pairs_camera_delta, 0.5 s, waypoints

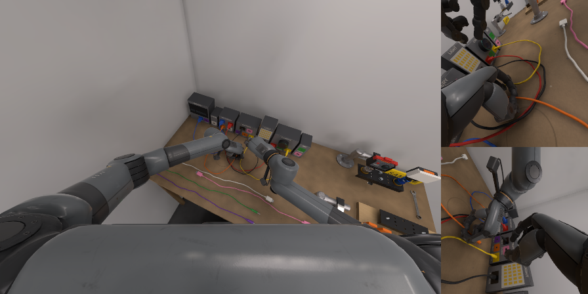R 156 -8 693, 13 -14 98, -74 -67 0, 8, tips 20 27 124, 25 60 119, 6 41 101, -12 33 68. L 84 63 817, 5 55 83, -99 10 -1, 0, tips 17 -40 106, 24 -49 108, 6 -45 64, -14 -43 56. Base. Head 0 58. Camera 1548, 0 -53 -85

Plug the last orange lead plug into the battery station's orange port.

R: position x=+0 y=+0 z=+0 grip=+1 thumb thumb_x=+0 thumb_y=+0 thumb_z=+0 index index_x=+0 index_y=+0 index_z=+0 middle middle_x=+0 middle_y=+0 middle_z=+2 ring ring_x=+0 ring_y=+0 ring_z=-1 | L: position x=-17 y=+24 z=-16 rotation rx=-0.2 ry=+0.0 rz=+0.0 thumb thumb_x=+2 thumb_y=-13 thumb_z=-7 index index_x=-1 index_y=+12 index_z=-9 middle middle_x=+0 middle_y=+0 middle_z=+0 ring ring_x=+0 ring_y=+0 ring_z=+0 | base forward=+0 left=+0 turn_left=+0.0
